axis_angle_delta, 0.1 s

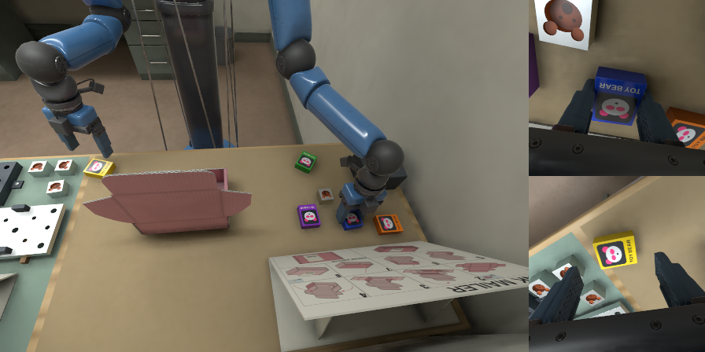R 317 -252 89, 14 -4 -99, 31 95 0, 86. L 535 432 17, 14 1 -99, -7 100 0, 49. Base. Camera 790 111 623, -55 14 -83, 12 99 8

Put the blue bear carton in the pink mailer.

right position: 0.0 0.0 0.0
left position: -0.2 -0.4 3.3; rotation: 0.50 -0.85 0.13 0.1; gripper: 4.8
base: 0.0 0.0 0.0
